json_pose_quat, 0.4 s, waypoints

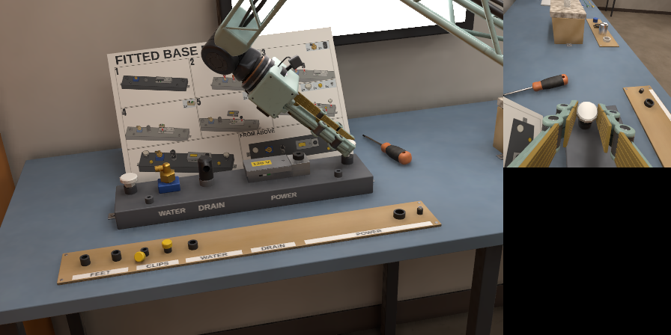R 221 -827 99, -72 21 -67, 27 96 0, 36. Base. Camera 604 395 677, -12 -89 -45, -98 17 -6
{"arm": {"position": [0.221, -0.827, 0.099], "rotation": [0.404, -0.126, -0.904, -0.057], "gripper": 0.036}, "base": [0.000, 0.000, 0.000]}

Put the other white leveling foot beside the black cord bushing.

{"arm": {"rotation": [0.403, -0.126, -0.905, -0.056], "gripper": 0.051}}
